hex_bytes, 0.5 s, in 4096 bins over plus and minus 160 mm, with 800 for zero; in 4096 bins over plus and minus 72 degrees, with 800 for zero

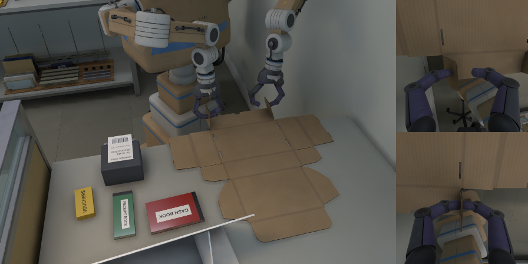R 21 790 938, 4 98 -17, -98 0 -22, 0, tips 0 -9 130, 0 5 131. L 225 778 988, -13 97 -21, -96 -18 -22, 36, tips 0 25 130, 0 -28 131. Base. Camera 832, -1 67 74, 100 2 0

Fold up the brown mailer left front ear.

800800800800800800FFF8008008008008008007FB63D8668FF80582FBBB8008008008008107FD800800800
